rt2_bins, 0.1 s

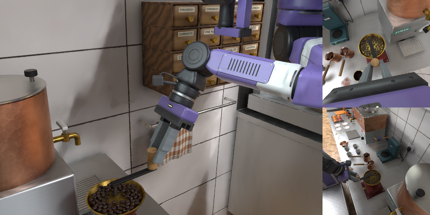R 350 504 261, 4 49 -87, 100 -8 0, 26. Camera -169 859 630, 76 -55 -36, -58 -81 1

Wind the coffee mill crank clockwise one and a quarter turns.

0 128 128 127 128 128 128 154
